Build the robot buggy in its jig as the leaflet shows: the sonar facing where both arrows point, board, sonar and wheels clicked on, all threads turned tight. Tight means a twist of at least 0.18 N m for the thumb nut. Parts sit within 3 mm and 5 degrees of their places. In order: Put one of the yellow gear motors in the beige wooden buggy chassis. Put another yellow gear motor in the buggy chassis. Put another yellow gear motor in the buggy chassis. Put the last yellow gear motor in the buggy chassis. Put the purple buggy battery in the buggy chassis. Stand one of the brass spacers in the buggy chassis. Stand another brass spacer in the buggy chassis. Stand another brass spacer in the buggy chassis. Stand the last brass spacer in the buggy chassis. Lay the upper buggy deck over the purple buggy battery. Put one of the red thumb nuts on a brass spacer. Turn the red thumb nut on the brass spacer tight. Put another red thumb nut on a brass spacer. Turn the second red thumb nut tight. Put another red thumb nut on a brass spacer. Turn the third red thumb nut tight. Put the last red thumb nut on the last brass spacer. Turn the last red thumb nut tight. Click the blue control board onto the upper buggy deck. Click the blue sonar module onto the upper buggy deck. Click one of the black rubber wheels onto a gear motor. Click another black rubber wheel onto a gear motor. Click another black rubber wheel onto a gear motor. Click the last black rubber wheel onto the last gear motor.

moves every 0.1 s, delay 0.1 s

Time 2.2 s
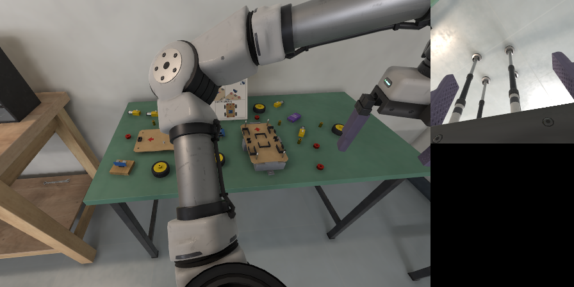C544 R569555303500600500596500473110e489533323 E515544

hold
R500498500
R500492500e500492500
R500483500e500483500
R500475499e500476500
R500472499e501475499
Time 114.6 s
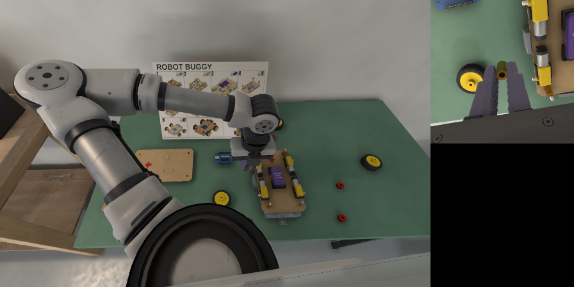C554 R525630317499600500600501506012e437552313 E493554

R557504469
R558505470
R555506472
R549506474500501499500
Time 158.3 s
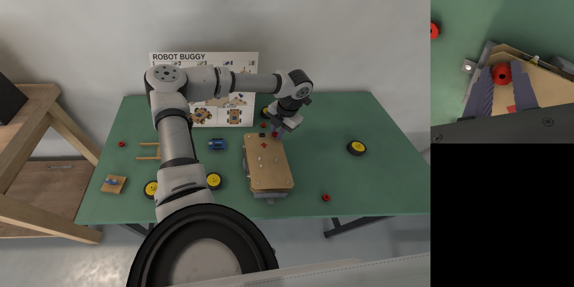C555 R559638362500600500557500418021e474565337 E493554

hold
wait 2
R499501499500499501510
hold
hold
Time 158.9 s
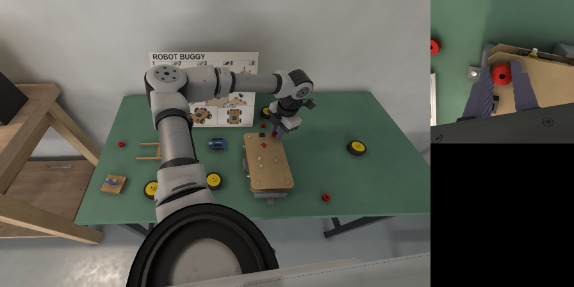C555 R559638362499600500545501411021e474565337 E493554

hold
R500500501500500500500
hold
R500500500500488500500
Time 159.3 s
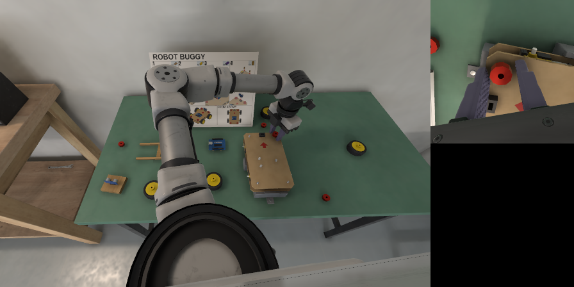C555 R559638362499600500545501411031e474565337 E493554

R500500500500466500500
R500500500501448500500
R500500501501441500500
R500499500501440499500e500500500
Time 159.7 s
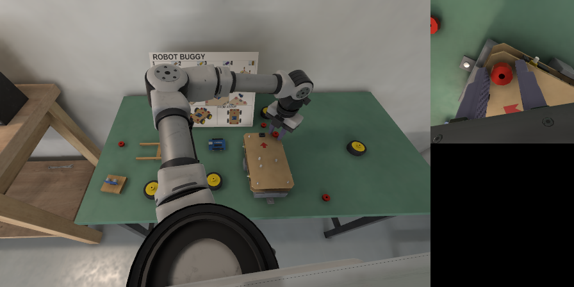C555 R559638362499600500576501434031e474564337 E493554

R500500500501440499500
R500500500501441499500
R500500501501441500500
R500500500500440500500
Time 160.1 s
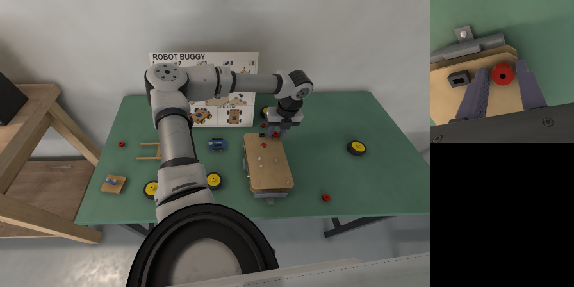C555 R559638362499600501599501511031e474564337 E493554

R500500500500440499500
R500500500501440499500
R500500500501441500500
R500500500501441500500
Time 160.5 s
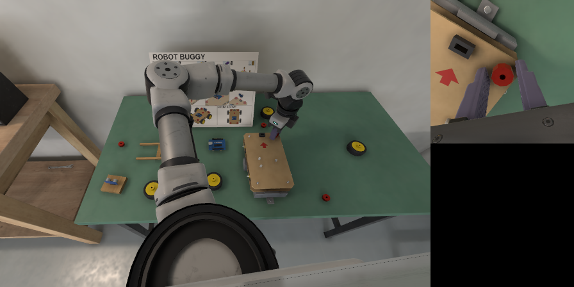C555 R559638362499600500560500580031e474562337 E493554

R500500500501441499500
R500500500501440499500
R500500500501440499500
R500500500500440500500
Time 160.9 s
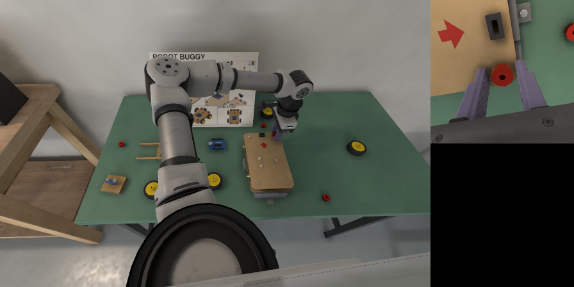C555 R559638362499600501483499598031e475560337 E493554

R500500500500441500500
R501499501501441500500
R500500500501441500500
R500500500501440499500
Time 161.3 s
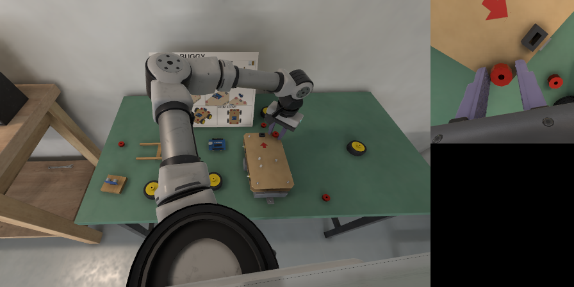C555 R559638362498600500416499554031e476558337 E493554

R500500500501440499500
R500499500501440500500
R500500500501441500500
R500500500501441500500
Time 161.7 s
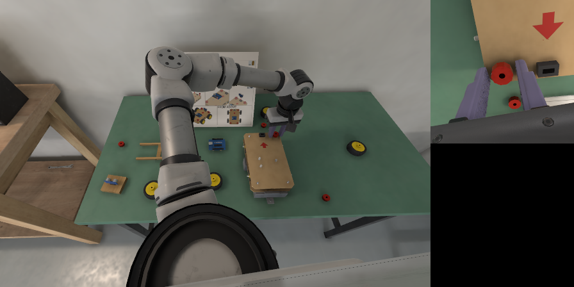C555 R559638362499600500403499475031e477555337 E493554

R500500500501441499500
R500500500501440499500
R499500501500440499500
R500499501500453500500
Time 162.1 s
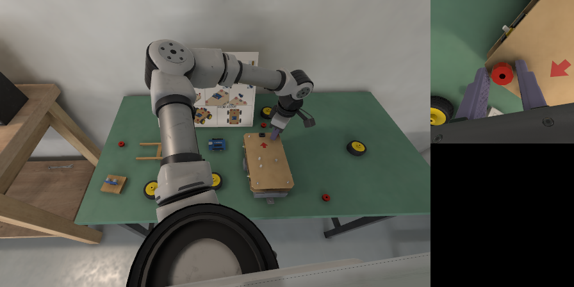C555 R559638362499600500452500413031e478551336 E493554

R500500500500475500500
hold
R500500500500499500500
hold
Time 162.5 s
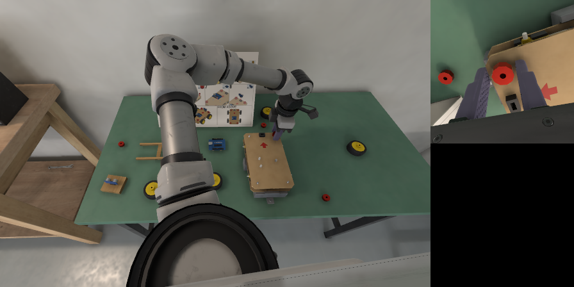C555 R559638362499600500492500400031e479549336 E493554

hold
R500500500500500500482
hold
hold
hold
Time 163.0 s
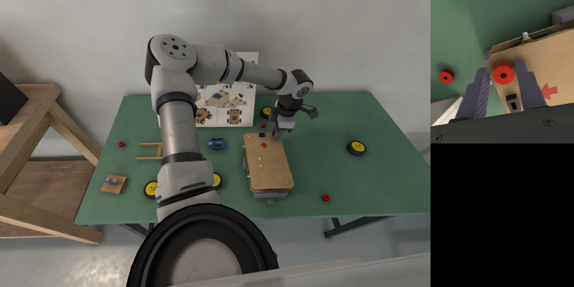C555 R559638362499600500493500400026e479549336 E493554

hold
hold
R500500500500504500500
R500500500500523500500
R500500500500544500500
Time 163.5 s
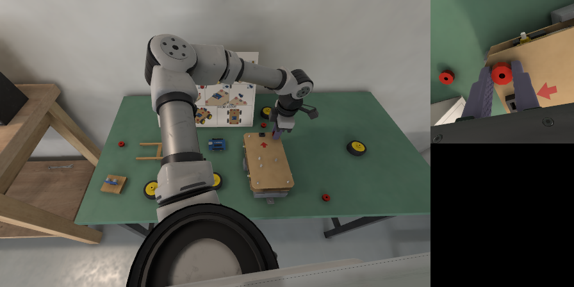C555 R559638362499600500489500401023e479549336 E493554

R500501499499557500500
R500501499499559501500
R500501499499559501500
R500501500499560500500
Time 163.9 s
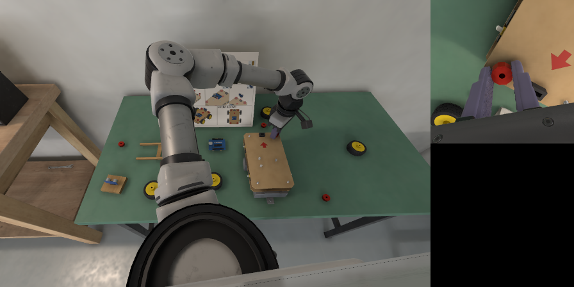C555 R559638362499600500424499436023e477552336 E493554

R500501500499560500500
R500501500499560500500
R500501499499559501500
R500501499499559501500
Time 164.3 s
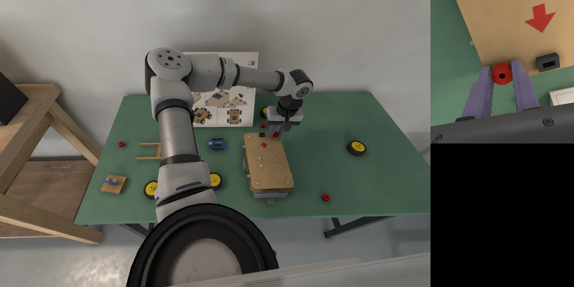C555 R559638362500600500401500512023e476556337 E493554

R500501500499559501500
R500501500499560500500
R500501500499560500500
R500501500499560500500
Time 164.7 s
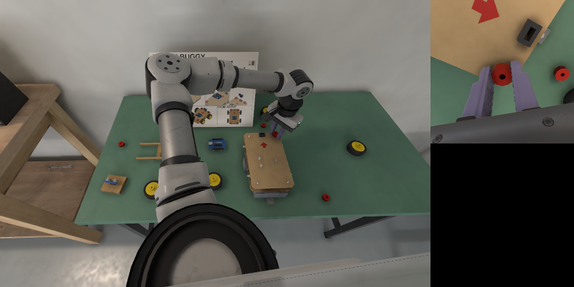C555 R559638362499600500441499581021e476559337 E493554

R500501500499559500500
R500501500499559500500
R500501500499560500500
R500501500499560501500
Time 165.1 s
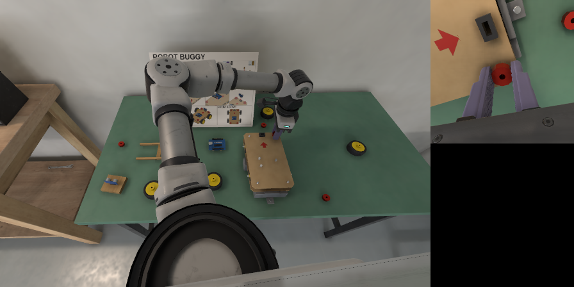C555 R559638362499600500519500598021e475561337 E493554

R500501500499560501500
R500501500499559501500
R500501499499559500500
R500501499499559501500
